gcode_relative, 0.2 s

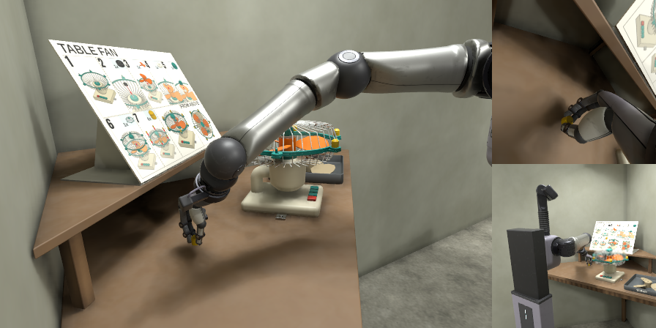R 623 46 791, -1 1 -100, 87 -48 -1, 7, tips 12 28 104, 20 48 105, 6 49 105, -9 35 48. Base. Camera 349 541 1096, 30 -92 -27, -95 -30 -4

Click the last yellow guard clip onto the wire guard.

G91 G1 X-13.1 Y-12.6 Z41.9 A0.0 B0.0 C4.0 S0.0
